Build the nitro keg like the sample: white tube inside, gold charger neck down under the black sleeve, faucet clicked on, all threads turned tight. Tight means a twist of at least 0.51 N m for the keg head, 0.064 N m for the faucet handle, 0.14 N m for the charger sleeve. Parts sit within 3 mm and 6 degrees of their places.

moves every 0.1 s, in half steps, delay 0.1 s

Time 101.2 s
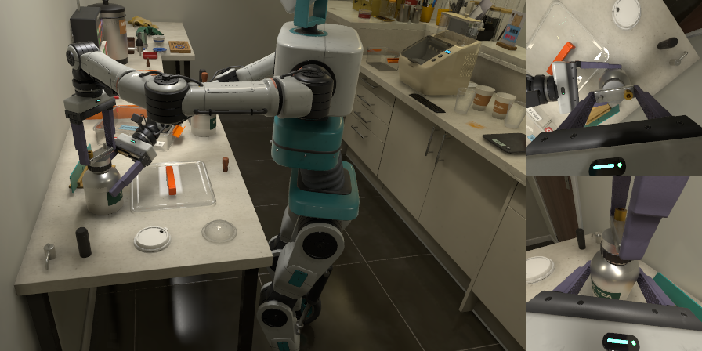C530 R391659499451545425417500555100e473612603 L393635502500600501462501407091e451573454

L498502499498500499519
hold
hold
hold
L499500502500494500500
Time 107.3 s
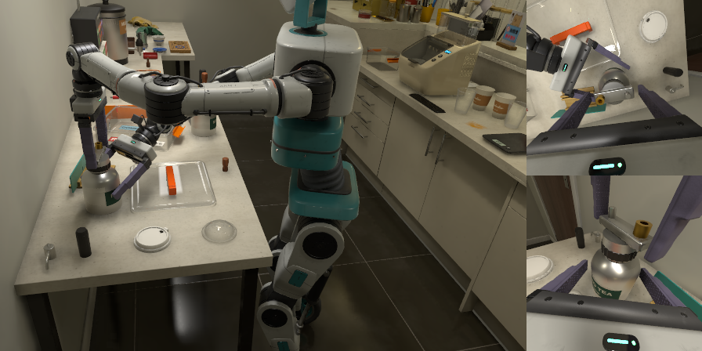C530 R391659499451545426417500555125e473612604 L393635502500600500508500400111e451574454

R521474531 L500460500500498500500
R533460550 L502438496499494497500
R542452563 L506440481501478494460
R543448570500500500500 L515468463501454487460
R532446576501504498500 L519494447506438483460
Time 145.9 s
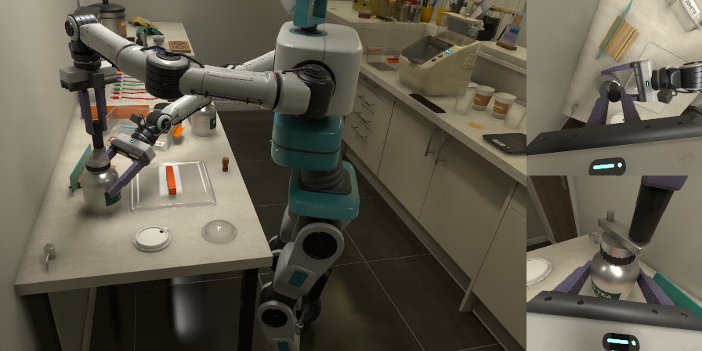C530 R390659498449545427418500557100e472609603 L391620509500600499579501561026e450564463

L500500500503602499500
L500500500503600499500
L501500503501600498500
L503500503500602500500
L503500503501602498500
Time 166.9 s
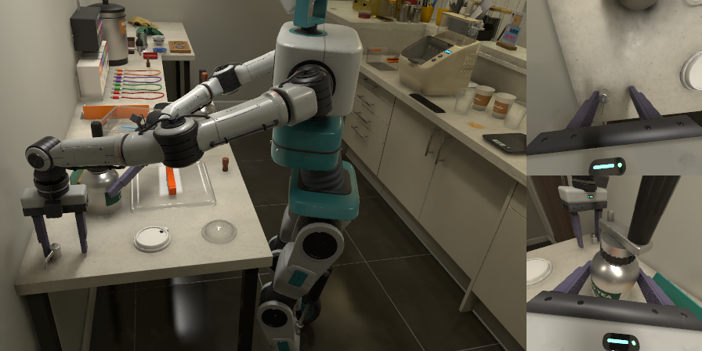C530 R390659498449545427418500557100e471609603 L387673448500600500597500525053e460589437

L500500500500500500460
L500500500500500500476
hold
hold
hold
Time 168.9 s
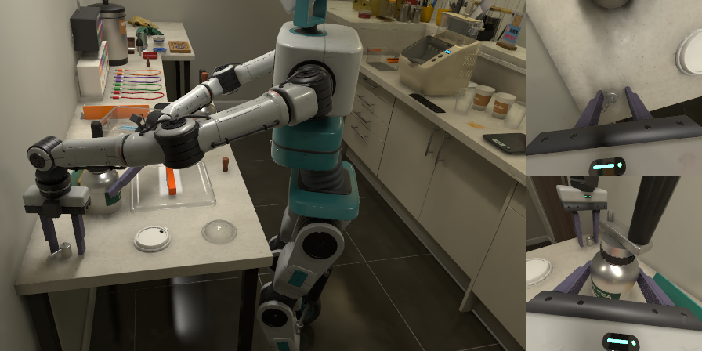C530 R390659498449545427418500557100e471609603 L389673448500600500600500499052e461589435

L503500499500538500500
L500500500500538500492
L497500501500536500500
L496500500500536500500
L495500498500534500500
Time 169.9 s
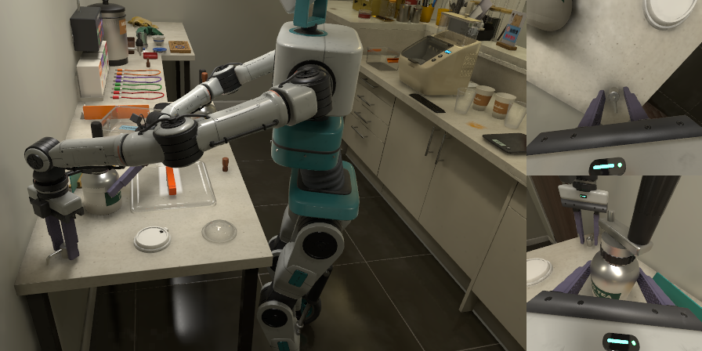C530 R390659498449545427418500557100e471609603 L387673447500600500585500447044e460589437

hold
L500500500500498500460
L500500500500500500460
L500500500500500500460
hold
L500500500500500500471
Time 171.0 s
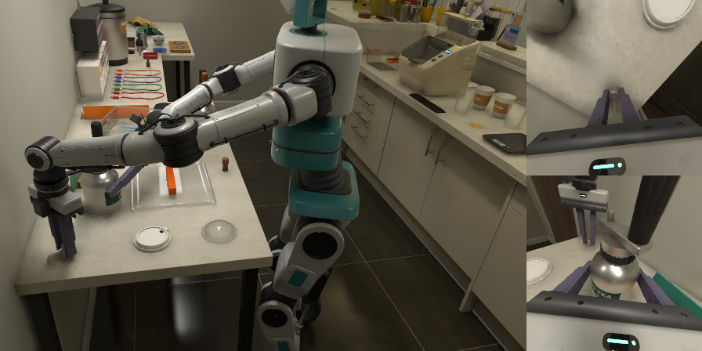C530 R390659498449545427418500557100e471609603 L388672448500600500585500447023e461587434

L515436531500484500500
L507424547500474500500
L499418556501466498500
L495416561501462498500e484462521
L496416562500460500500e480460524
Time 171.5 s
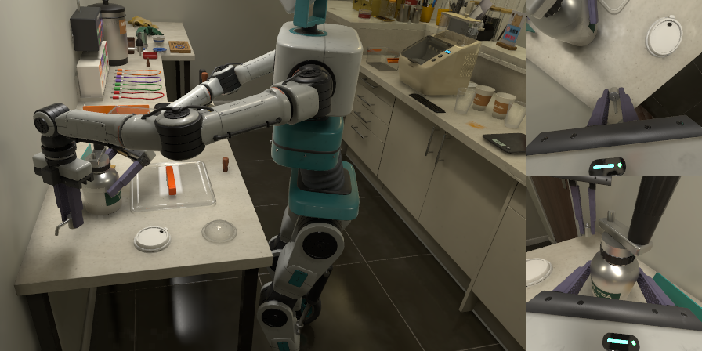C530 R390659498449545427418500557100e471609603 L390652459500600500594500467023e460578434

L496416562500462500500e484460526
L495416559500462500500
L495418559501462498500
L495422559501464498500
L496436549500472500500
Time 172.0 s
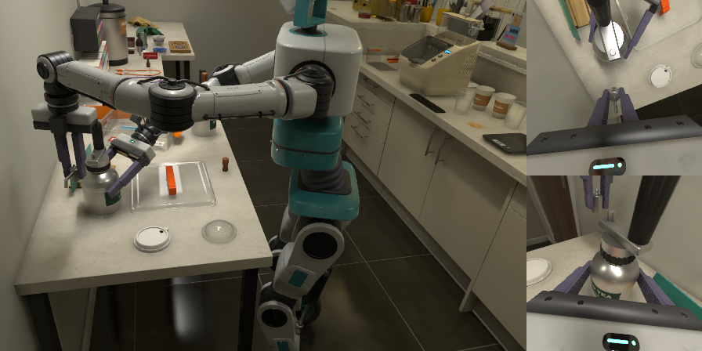C530 R390659498449545427418500557100e471609603 L389630476500600500600500503023e455568443

L498452534499480502500
L500472520500488500500
L500488511500494500500
hold
hold
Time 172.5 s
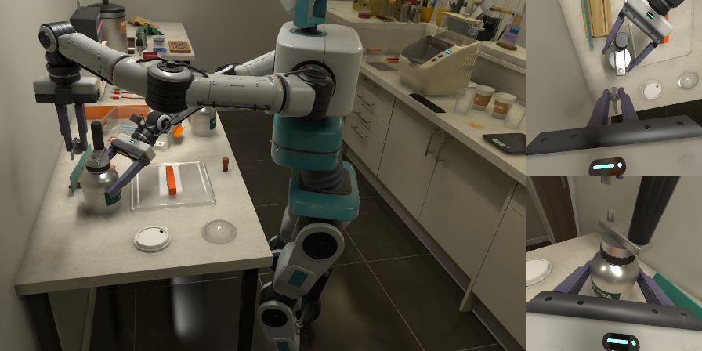C530 R390659498449545427418500557100e471609603 L388620483500600500599500517023e454565447

hold
hold
L500498500
hold
hold
hold
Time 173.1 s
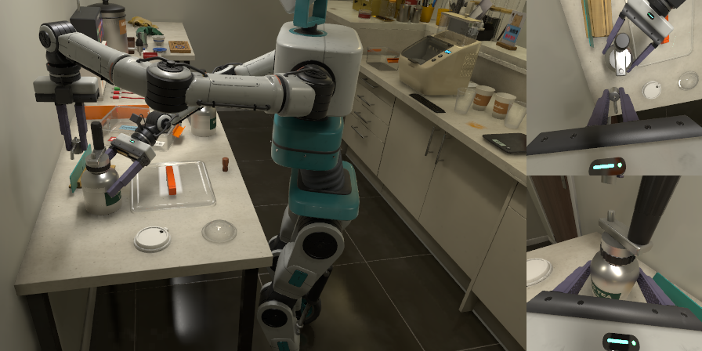C530 R390659498449545427418500557100e471609603 L388620482500600500599500517023e454565447

L505502509
L508506521
L516512538500502500500
L519518550
L517520545501502498500
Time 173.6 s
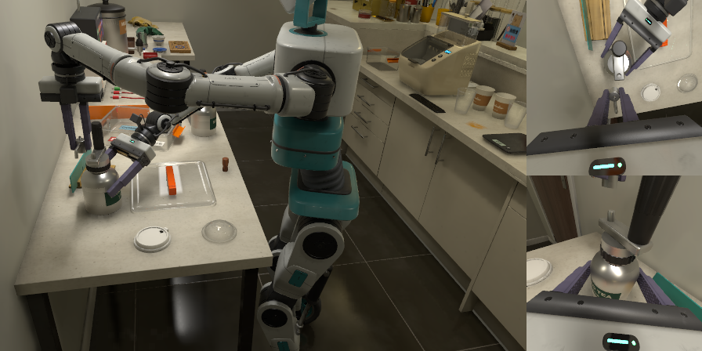C530 R390659498449545427418500557100e471609603 L391622488500600499599500516023e453566449

L511518529503502499500
L505518513
L503516503
L500514500
L501508498
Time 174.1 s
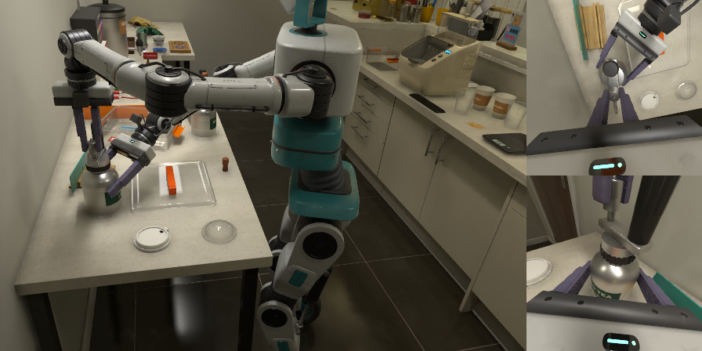C530 R390659498449545427418500557100e471609603 L393627494500600501599500515023e453568449

L501504498
hold
hold
L500508500
L500516500
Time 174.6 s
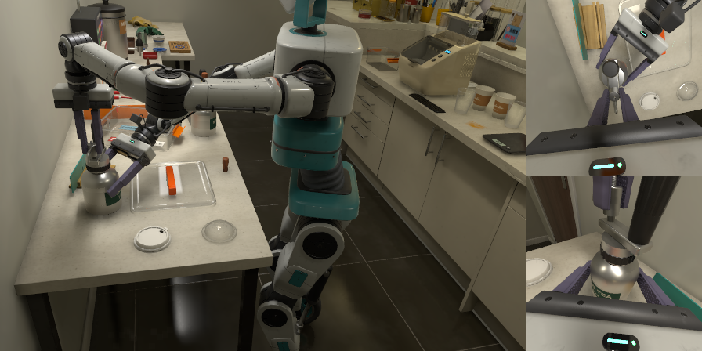C530 R390659498449545427418500557100e471609603 L393628494500600501599500515023e453569449

L500518500
L501516498
L501520498
L501526498
hold
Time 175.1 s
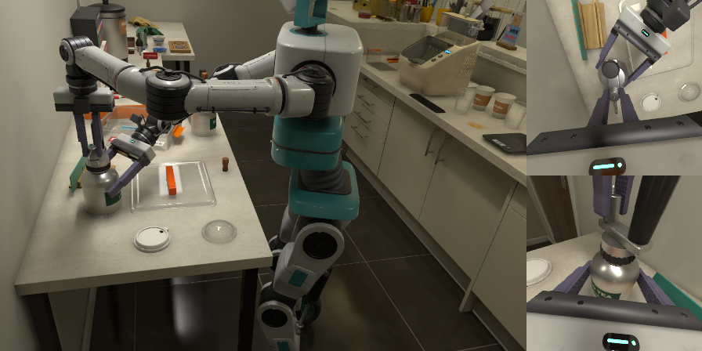C530 R390659498449545427418500557100e471609603 L393630494499600501599500515023e453570449

L501526498
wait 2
L501520498
L501514498
L501506498
L501500498
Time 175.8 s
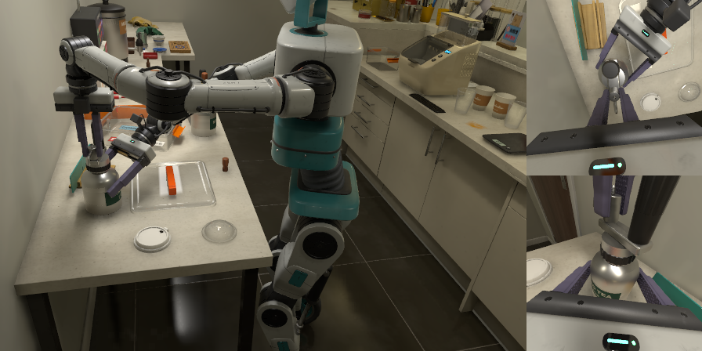C530 R390659498449545427418500557100e472609603 L393630494500600501599500515023e453570449

L501498498
L500496500
hold
hold
hold
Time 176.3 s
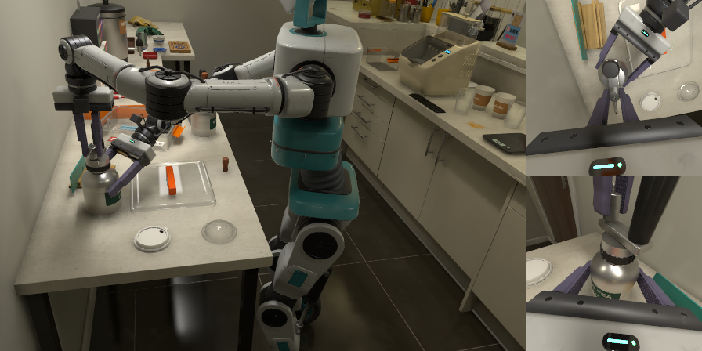C530 R390659498449545427418500557100e471609603 L393630494500600501599500515023e453569449

L501494498
L501490498
L500488500
L500490500
L500494500
hold
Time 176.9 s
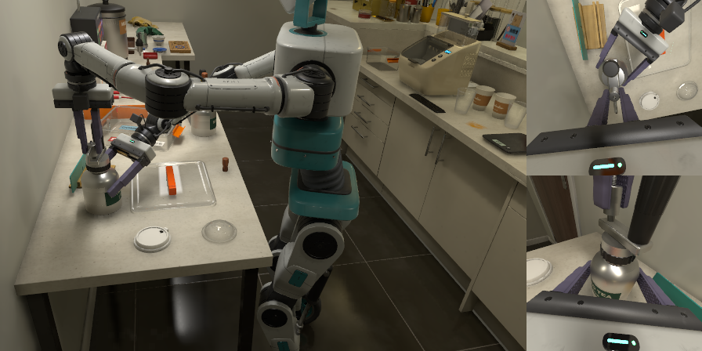C530 R390659498449545427418500557100e471609603 L393628494500600501599500515023e453568449

hold
L500506500
L500514500
L500518500
L500516500
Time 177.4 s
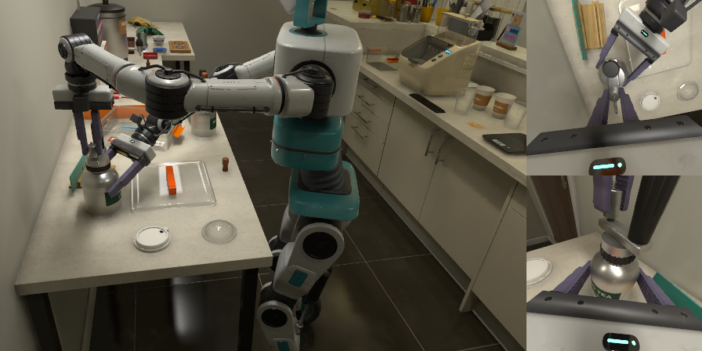C530 R390659498449545427418500557100e471609603 L393630494500600501599500515023e453569449

L503516499
L503520499
L501524498498500499500
L501530498
hold
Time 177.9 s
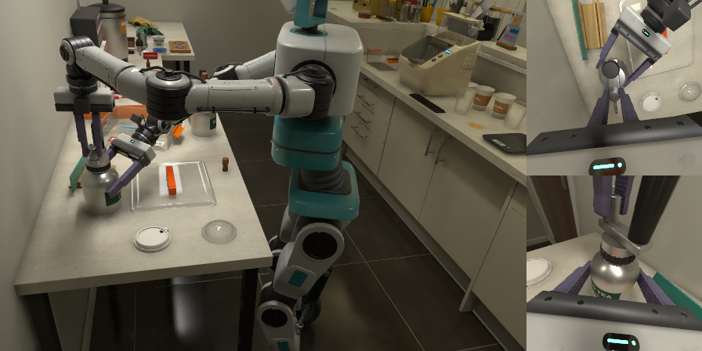C530 R390659498449545427418500557100e471609603 L393630494499600500599501515023e453570449

hold
hold
L501522498
L501516498
L501508498
L501502498
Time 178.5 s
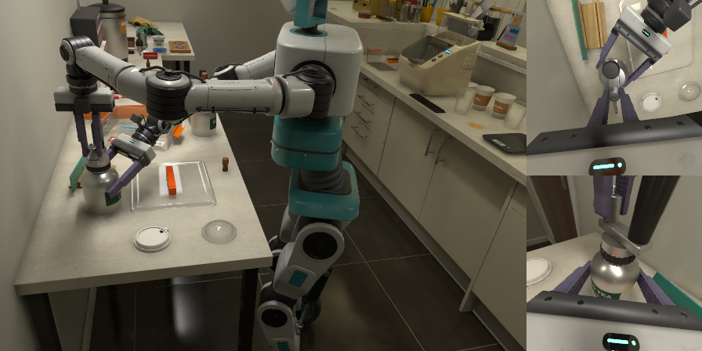C530 R390659498449545427418500557100e472609603 L393630494500600500599500515023e453570449

L503498499
hold
hold
L500498500
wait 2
L500494500
L501490498
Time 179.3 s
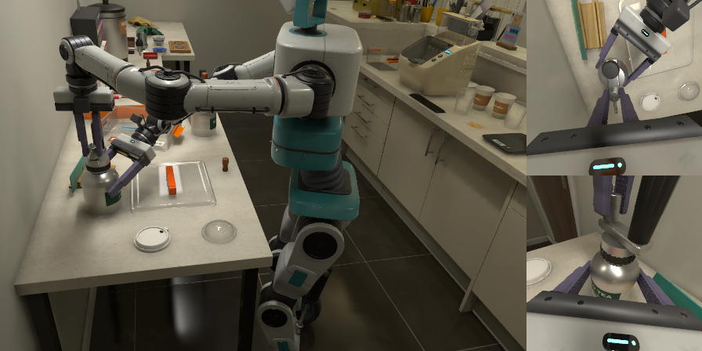C530 R390659498449545427418500557100e471609603 L393630494500600500599500515023e453569449

L500488500
L500488500
L500492500
hold
hold
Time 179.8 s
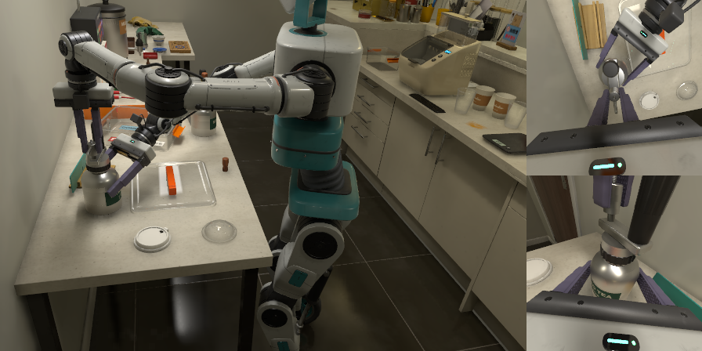C530 R390659498449545427418500557100e471609603 L393627494500600500599500515023e453568449

hold
L500506500
L500510500
L500512500
L500512500
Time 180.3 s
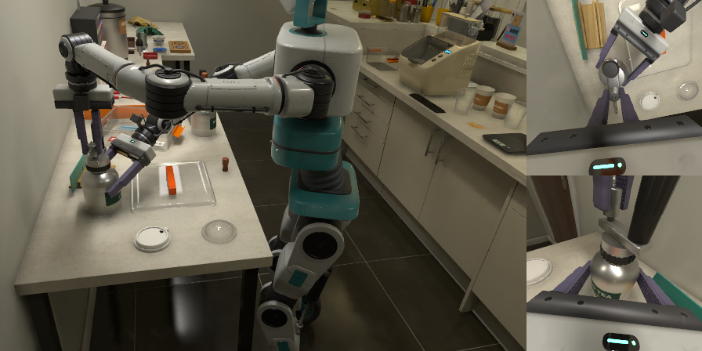C530 R390659498449545427418500557100e471609603 L393629494500600500599500515023e453569449

hold
hold
hold
L500500500500500500521
hold
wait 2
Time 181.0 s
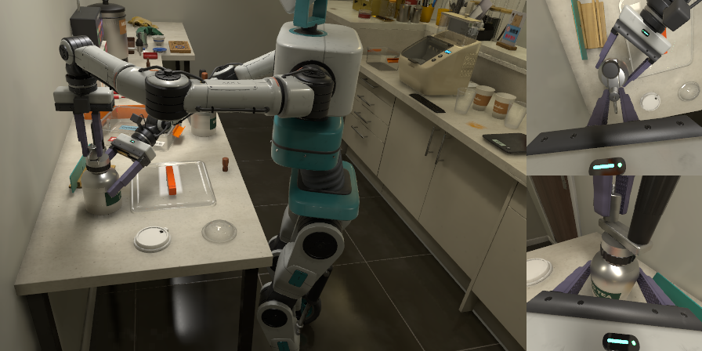C530 R390659498449545427418500557100e471609603 L393630494500600500599500515037e453569449

hold
hold
L500496500
L500488500
L500476500
L500464500
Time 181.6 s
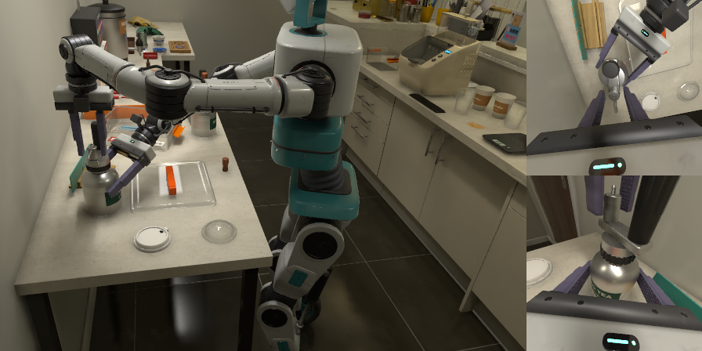C530 R390659498449545427418500557100e471609603 L393628494500600500599500515044e453568449

L499460502
L502470501
L500484500
L500494500
hold
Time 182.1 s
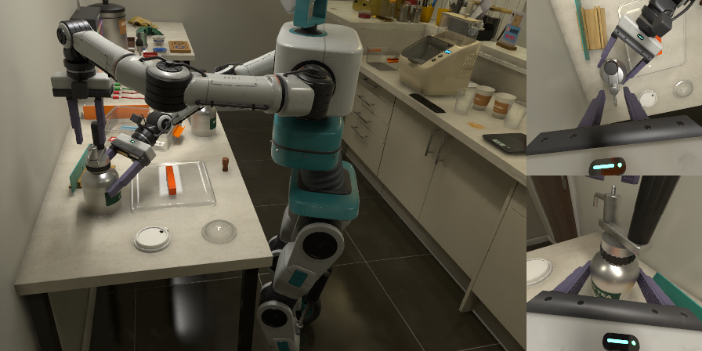C530 R390659498449545427418500557100e471609603 L393621494500600500599500515044e453565450

hold
L500500500500500500460
L500500500500500500460
L500500500500500500460
hold
L500500500500500500464
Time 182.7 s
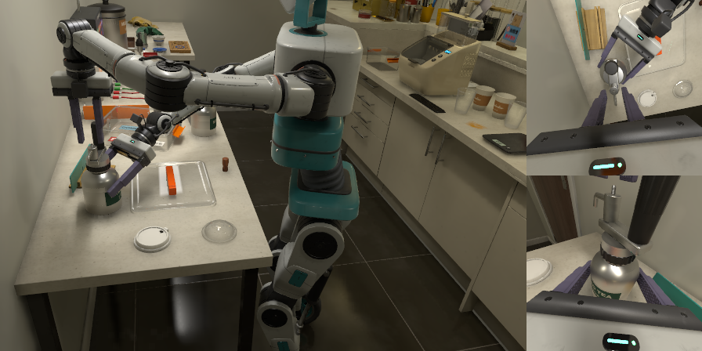C530 R390659498449545427418500557100e471609603 L393621494500600500599500515014e453565450

hold
hold
hold
hold
hold
hold
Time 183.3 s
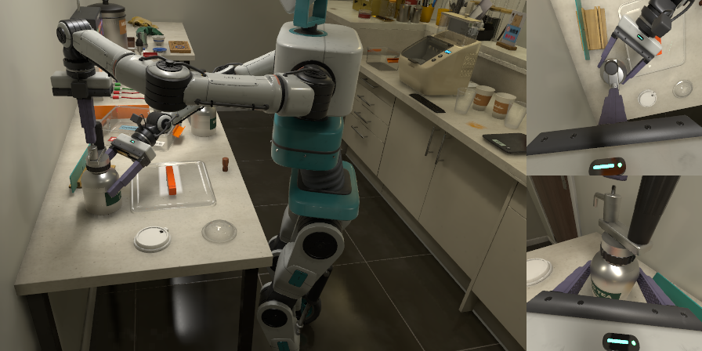C530 R390659498449545427418500557100e472609603 L393621494500600500599500515000e453565450

hold
L500506500
L500510500
L501514498
L500514500
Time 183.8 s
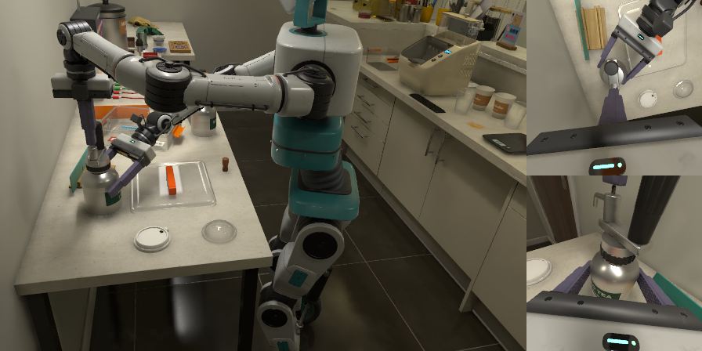C530 R390659498449545427418500557100e472609603 L393622494500600500599500515000e453566450

L500518500
L501524498
L501530498
L501534498
hold
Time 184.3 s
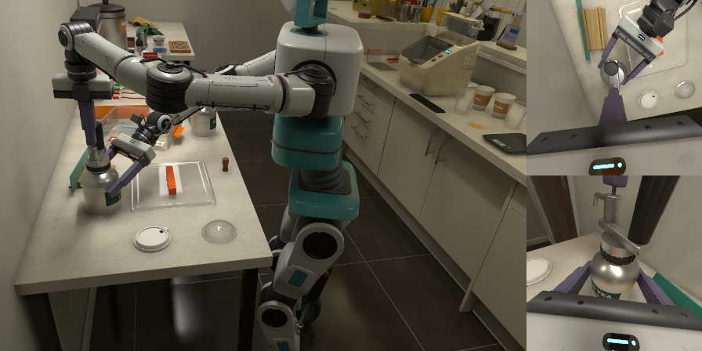C530 R390659498449545427418500557100e471609603 L393622494499600500599501515000e453566449

hold
hold
L501522498
L501510498
L501500498
L501490498501500498540
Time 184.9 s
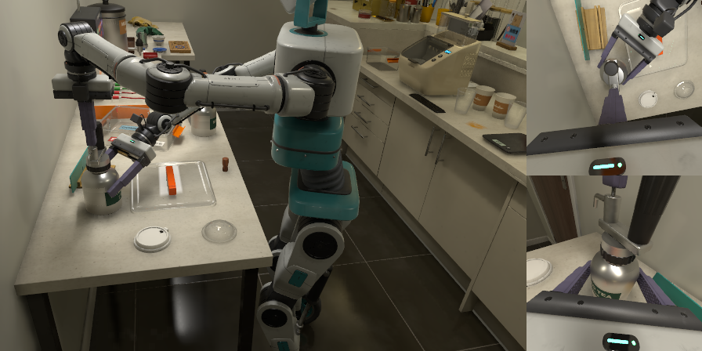C530 R390659498449545427418500557100e472609603 L393622494500600500599500515000e453566450

L500488500500500500540
L499492502500500500540
L500498500500500500540
L500500500500500500521
hold
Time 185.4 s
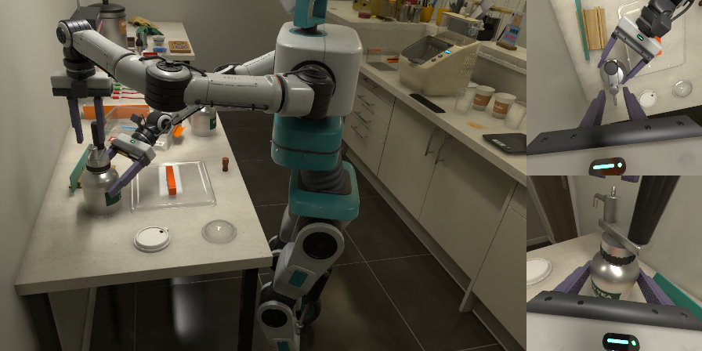C530 R390659498449545427418500557100e472609603 L393621494500600500599500515044e453565450

hold
hold
L500514500
L500530500
L501540498
L500540500
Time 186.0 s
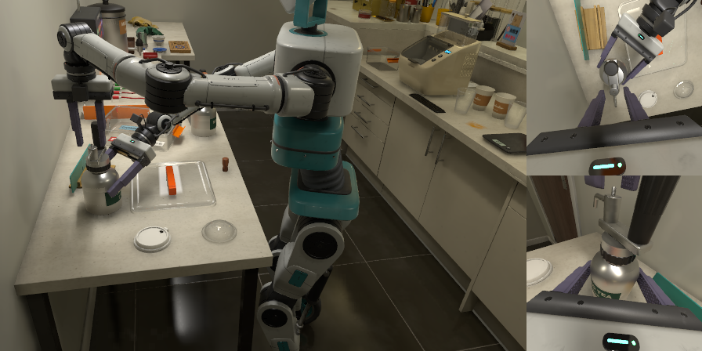C530 R390659498449545427418500557100e472609603 L393625494500600500599500515044e453568449

L500530500
L500514500
hold
L500502500
L500500500500500500460
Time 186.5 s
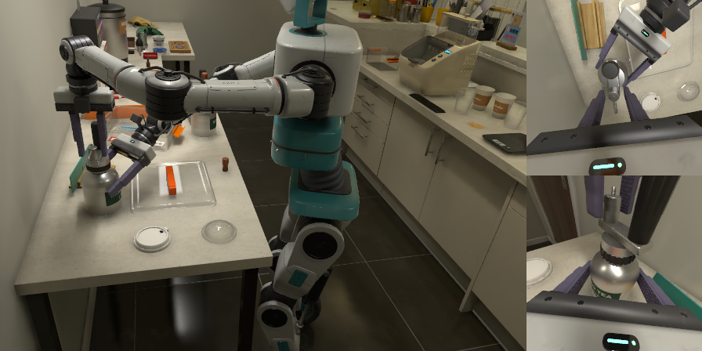C530 R390659498449545427418500557100e472609603 L393630494500600500599500515044e453570449

L500500500500500500460
L500500500500500500460
hold
L500500500500500500477
hold
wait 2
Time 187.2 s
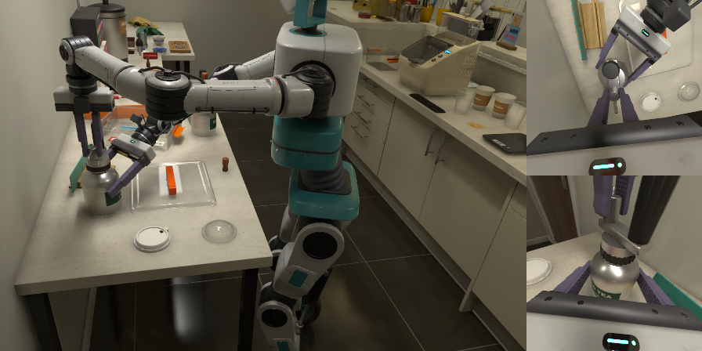C530 R390659498449545427418500557100e471609603 L393630494500600500599500515023e453570449

L500498500
hold
hold
L500496500
hold
L500494500
hold
hold
L502494501500500500521
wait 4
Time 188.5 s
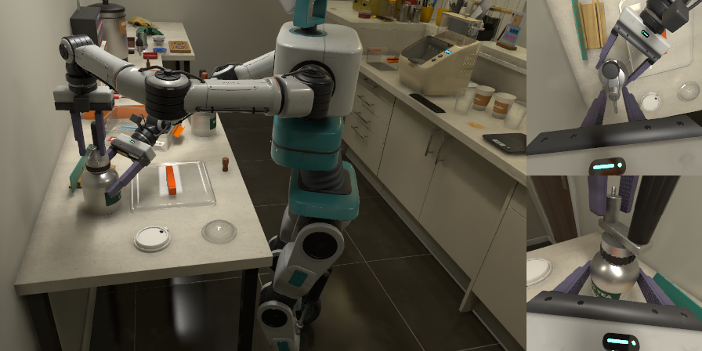C530 R390659498449545427418500557100e471609603 L393629494500600500599500515044e453569449

hold
L500494500
L500480500
L502458501
L504434500
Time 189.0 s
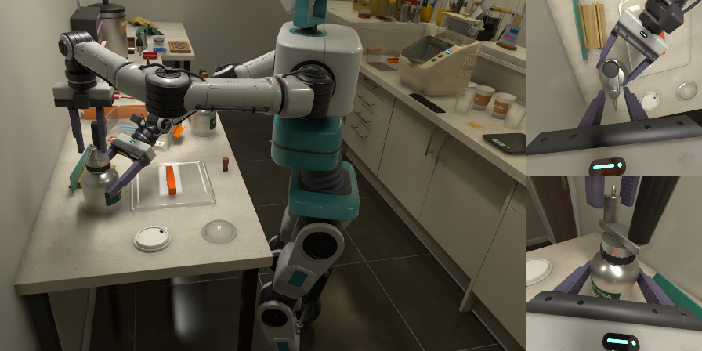C530 R390659498449545427418500557100e471609603 L393625494500600500599500515044e453567450

L525444503504500500500
L562482508513502501500
L592518510516502503496
L603532511519500502500e545526409
L604536513520500500500
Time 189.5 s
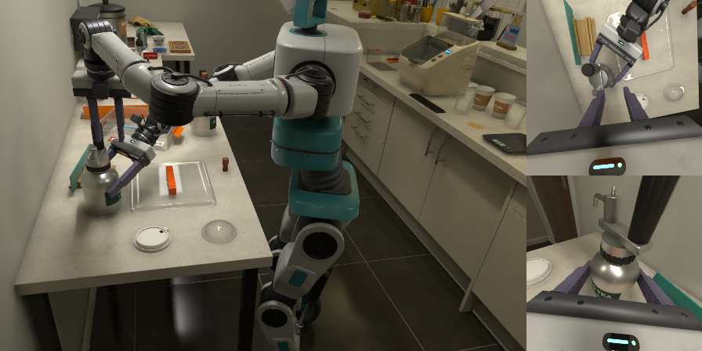C530 R390659498449545427418500557100e472609603 L410621496497599511599501515040e460568433

L606538512520500500500
L605538514520500500500
L604538513520502500500
L601538519520502500500
L601540528522500501500
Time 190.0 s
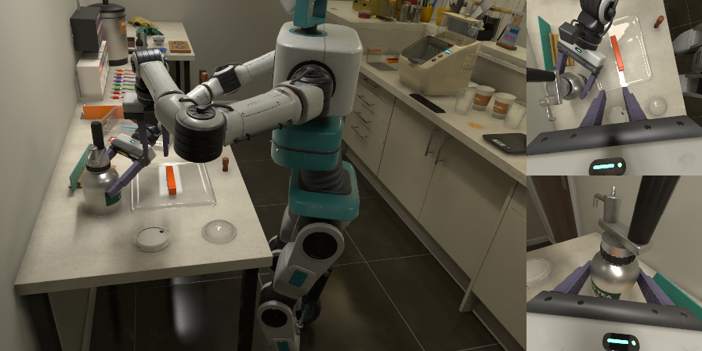C530 R390659498449545427418500557100e472609603 L438631500495596528599501514040e476576415

L593542542522500501500
L582542561522502501500e523520484
L568540579522502501500e495520506
L554536590520502500500
L544534597519502502500
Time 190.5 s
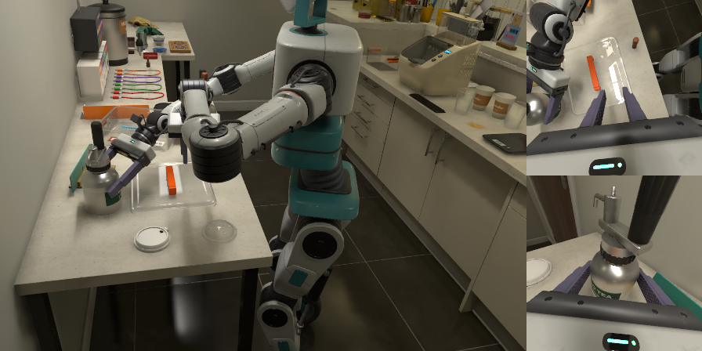C530 R390659498449545427418500557100e472609603 L459642518494589546599500513040e478582413

L538534600521500503500
L536534600521500503500
L536534600519502502500
L535534599519502502500
L534532596519500502500e482570569
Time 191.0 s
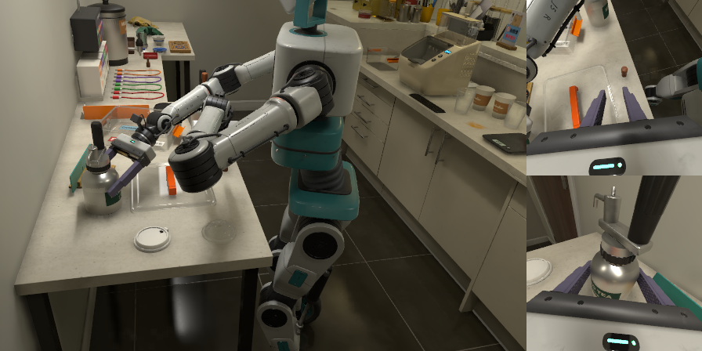C530 R390659498449545427418500557100e472609603 L469651546493579561599500512040e468599429

L530528584516500503500e490562561
L522522563512500503500e499550546
L513516539508498501500e503534528
L506508520e502518514
L501504507502500501500
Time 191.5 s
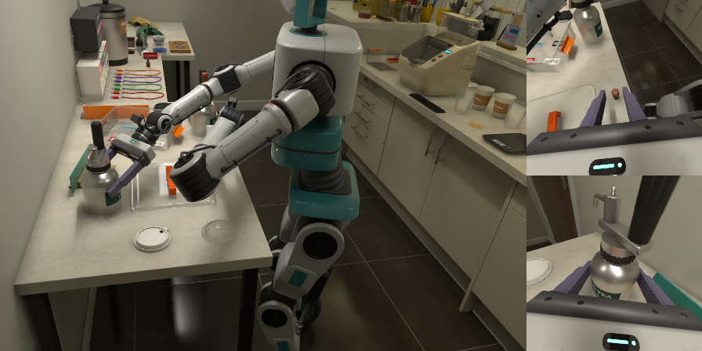C530 R390659498449545427418500557100e472609603 L475657561491572569599500513040e467611440

hold
hold
hold
L500510504
L498522510
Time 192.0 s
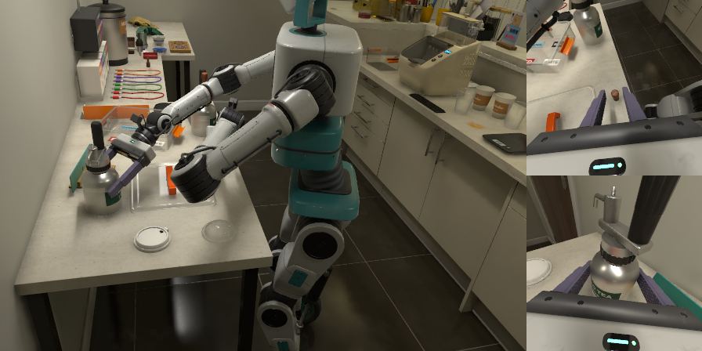C530 R390659498449545427418500557100e472609603 L475658561491572569599500512040e468611441

L498534514
L497542516
L500540515
L501534513
L499522508
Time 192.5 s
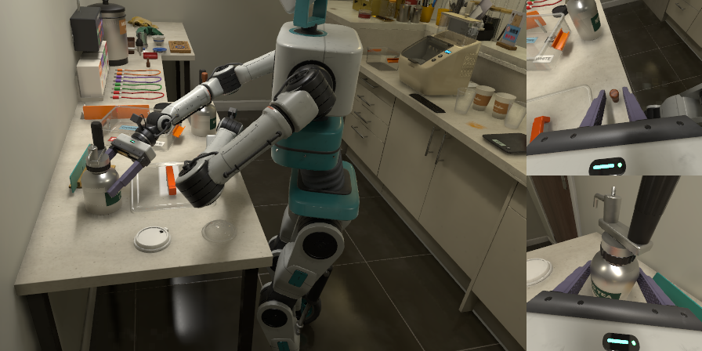C530 R390659498449545427418500557100e472609603 L474667565491572569599500512040e470617444

L498510504
hold
hold
L500500500
hold
hold
L500500500500500500478
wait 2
